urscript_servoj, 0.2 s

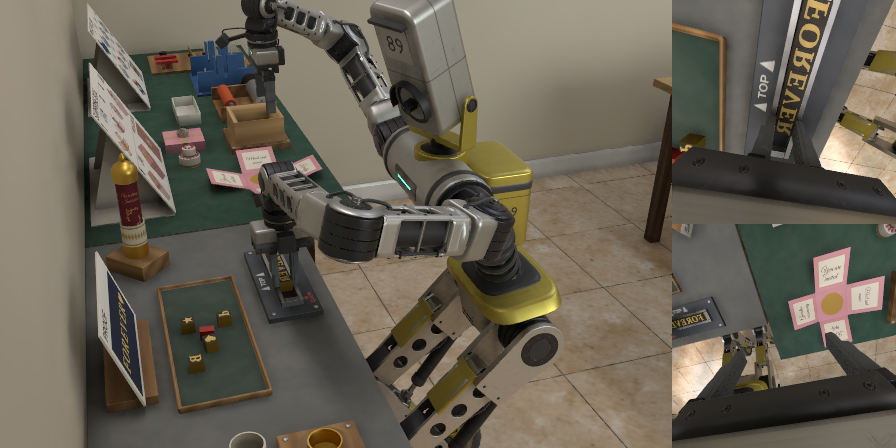R joints 166 60 -129 99 -52 115 -145, 319 -340 267, 0 0 -100, 0 -100 0, 110. L joints 109 24 -99 110 -74 83 -5, 367 44 37, 0 1 -100, -100 -2 0, 24. Torso joints 233. Base. Camera 591 1306 823, -22 -86 -46, -97 26 -2
servoj([2.9022, 1.0468, -2.2502, 1.7209, -0.9068, 2.0129, -2.5348]) # right
rq_move(0) # right
servoj([1.9077, 0.4180, -1.7353, 1.9139, -1.2852, 1.4556, -0.0951]) # left
rq_move(199) # left
set_torso([0.233])
set_base([0.000, 0.000, 0.0000])

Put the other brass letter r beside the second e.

servoj([2.9020, 1.0477, -2.2505, 1.7206, -0.9075, 2.0130, -2.5357]) # right
servoj([1.9067, 0.4134, -1.7347, 1.9114, -1.2868, 1.4522, -0.0918]) # left
rq_move(255) # left
